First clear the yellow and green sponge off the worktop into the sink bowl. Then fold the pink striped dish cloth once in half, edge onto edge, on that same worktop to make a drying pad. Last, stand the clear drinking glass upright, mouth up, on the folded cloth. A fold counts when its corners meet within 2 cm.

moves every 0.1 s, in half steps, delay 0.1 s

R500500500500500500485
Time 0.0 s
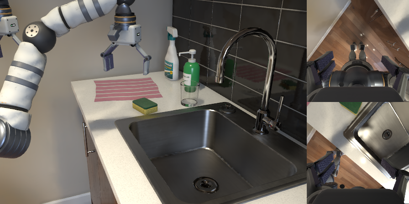C523 R479572468500600500592500460120e419543456 L377568492500600500592500460120e316539495

R501504508500510500500
R505512519500524502500
R510520535503544504500
R514528548505562505500
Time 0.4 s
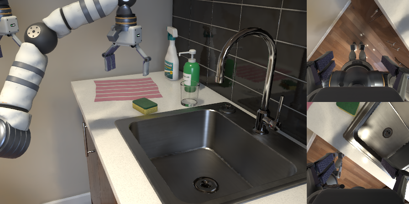C523 R480574472499600500584501446117e421544458 L377568492500600500592500460120e316539495

R516532558505574505500
R517534564505578505500
R518536566507580505500e527534526
R518536566507580505500e525534524
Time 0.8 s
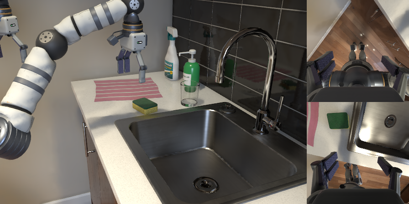C523 R483581486496600505539506408105e427551462 L377568492500600500592500460120e316539495

R520536566507582505500e524534520
R520536566507582505500
R520536566507580505500
R520536566507580505500
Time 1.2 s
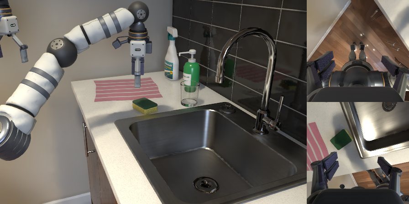C523 R487588497497600509490509401105e432557466 L377568492500600500592500460120e316539495

R520536566507582505500
R520536566507582505500
R517538564507578505500
R517544560507572505500
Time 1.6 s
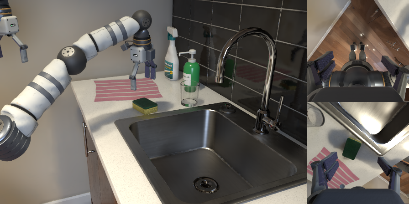C523 R490595510500599513438510422105e439564467 L377568492500600500592500460120e316539495

R514546544507552503500
R509544527504528501500
R504532513
R501514506502502500500
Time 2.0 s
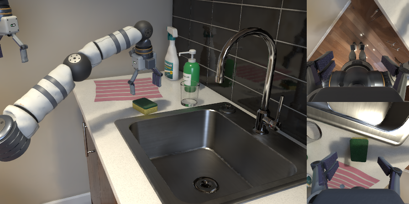C523 R492604516502599515421510440105e440569469 L377568492500600500592500460120e316539495

hold
hold
hold
R500520502
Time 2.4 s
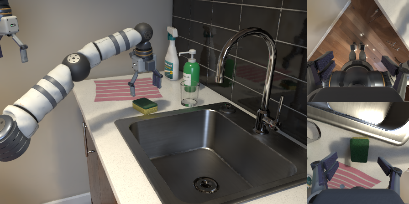C523 R492604516502599516421511440105e439569470 L377568492500600500592500460120e316539495

R501542506e477518522
R501560508e477526528
R501562508500500498500e477526528
R501556506
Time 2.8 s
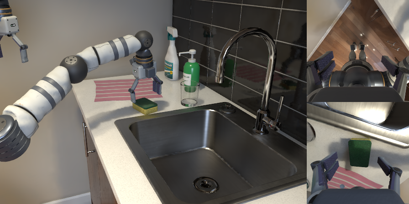C523 R492615517502599516421511440105e435573474 L377568492500600500592500460120e316539495

R501542506
R500524502
R500508500
hold
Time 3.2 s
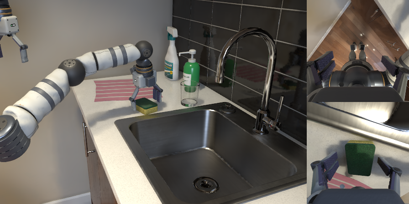C523 R492620518502599516421511440105e433575476 L377568492500600500592500460120e316539495

R500500500500500500460
R500500500500500500460
R500500500500500500460
hold
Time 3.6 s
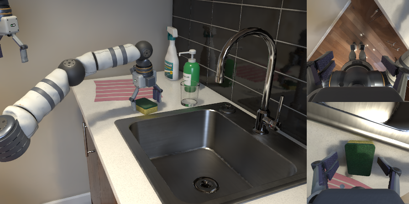C523 R492620518502599516421511440089e433575476 L377568492500600500592500460120e316539495

R500500500500500500461
hold
hold
hold
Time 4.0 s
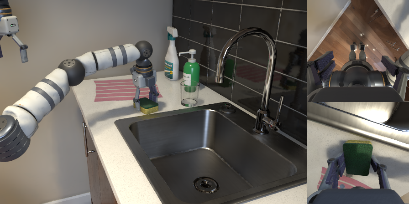C523 R492620518503599516421512440061e433575476 L377568492500600500592500460120e316539495

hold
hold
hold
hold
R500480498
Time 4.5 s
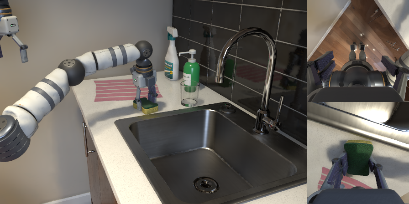C523 R492620518503599516421512440052e433575476 L377568492500600500592500460120e316539495

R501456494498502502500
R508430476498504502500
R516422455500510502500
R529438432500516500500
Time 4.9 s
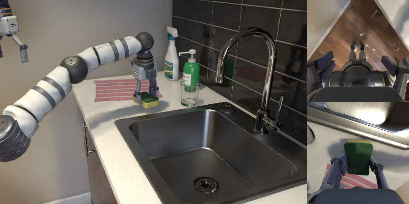C523 R494608514502599515419511443056e437569472 L377568492500600500592500460120e316539495

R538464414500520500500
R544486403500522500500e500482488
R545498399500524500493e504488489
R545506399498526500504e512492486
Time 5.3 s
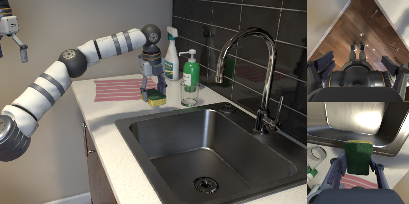C523 R502603495504599516411511455057e437565468 L377568492500600500592500460120e316539495

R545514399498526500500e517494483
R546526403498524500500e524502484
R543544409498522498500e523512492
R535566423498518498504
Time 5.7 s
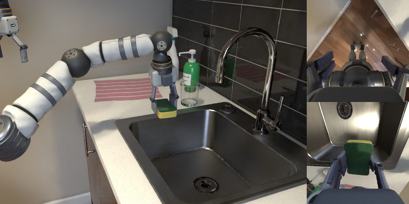C523 R511608476506599514405510471052e442565465 L377568492500600500592500460120e316539495

R526586441498514498500
R516600463
R509608480498504500500e510546521
R503610491
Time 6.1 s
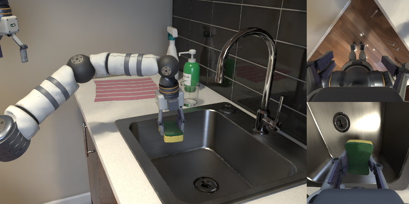C523 R515627467507599513403510477051e444571467 L377568491500600500592500460120e316539495

R500612498
R500610500
R500606500500502498500e507550515
R500592500e504548513
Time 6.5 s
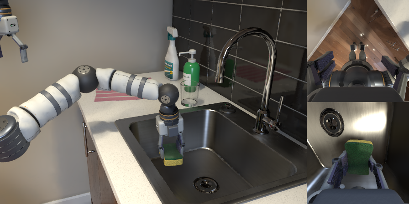C523 R516650467507599513403510478051e446581471 L377568491500600500592500460120e316539495

R498574500e506540509
R498554500e505530505
R500536500500500500540
R500520500
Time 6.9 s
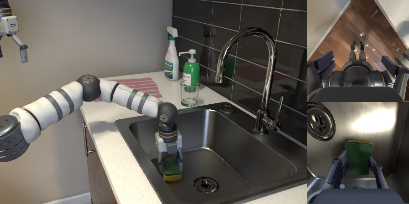C523 R515662467508599513403510479051e447588472 L377568492500600500592500460120e316539495

hold
hold
hold
hold
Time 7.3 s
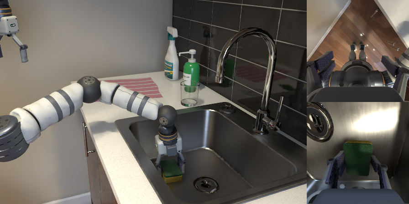C523 R515663467508599513403510479090e447588472 L377568492500600500592500460120e316539495

hold
hold
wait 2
R500476500
R500448500
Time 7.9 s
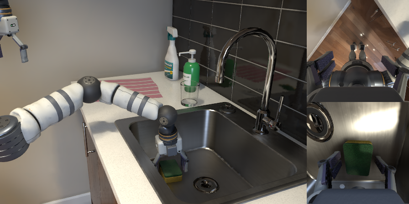C523 R515661467508599513403510479091e447587472 L377568492500600500592500460120e316539495

R500416500
R500396498500498500500e486450492
R502380500e490450490
R502376500
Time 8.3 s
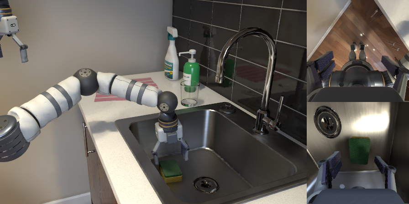C523 R515645467508599513403511478091e444577470 L377568491500600500592500460120e316539495

R500374500500500500500
R494372503
R483376517500494500500e486452480
R474390527500490500500
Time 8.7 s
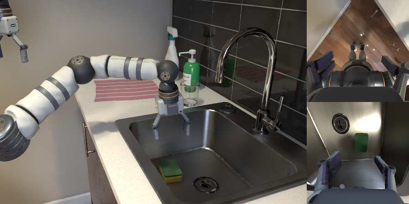C523 R515619467509599513403511478091e442566466 L377568492500600500592500460120e316539495

R479430522e484458480
Re490450467
Re497452460
Re501456457
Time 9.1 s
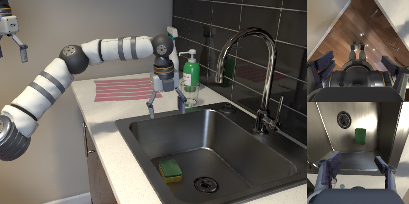C523 R511607470508599513404511474091e440557460 L377568491500600500592500460120e316539495

Re502458453
Re506464450
R487488517500494500460e495468462
R457468546498486500460e472474493
